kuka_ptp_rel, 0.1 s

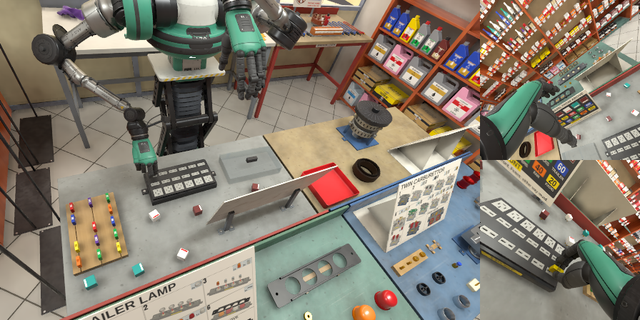R joints -29 55 -18 126 -3 -47 59, 314 -254 63, 8 -1 -100, 100 0 8, 4, tips 15 37 125, 23 56 126, 6 55 126, -10 43 56, -22 42 51. L joints 97 0 -59 76 52 -108 61, 490 -85 555, 0 0 -100, -100 0 0, 96, tips 15 12 123, 21 -106 124, 4 -106 125, -13 -107 122, -28 -104 102. Torso joints 441. Base. Camera 940 -365 871, -52 43 -74, 45 87 19

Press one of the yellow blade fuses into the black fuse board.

R: PTP_REL {A1 0.01, A2 -0.12, A3 -0.07, A4 -0.17, A5 -0.11, A6 0.12, A7 -0.02}
R: GRIP(0.0)
